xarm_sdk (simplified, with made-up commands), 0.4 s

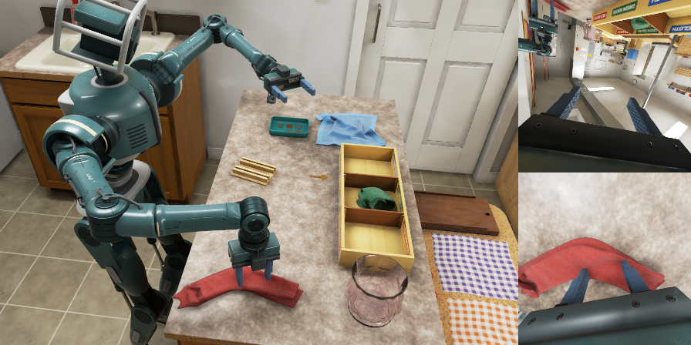R 565 -327 24, 0 0 -100, 84 55 0, 58. L 536 190 247, 69 -72 -1, 72 69 1, 85. Base. Camera 775 -993 900, -23 75 -62, 95 30 1
right.set_servo_cartesian([564.6, -326.8, 24.4, -180.0, 0.0, 123.1])
right.set_gripper_position(451)
left.set_servo_cartesian([536.4, 189.7, 247.1, 132.6, 89.0, 86.3])
left.set_gripper_position(659)
base.move(0.0, 0.0, 0.0)

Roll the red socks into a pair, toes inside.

right.set_servo_cartesian([564.7, -326.8, 11.8, -180.1, 0.1, 123.2])
right.set_gripper_position(374)
left.set_servo_cartesian([536.4, 189.7, 247.1, 138.7, 89.0, 92.2])
base.move(0.1, 0.0, 0.0)
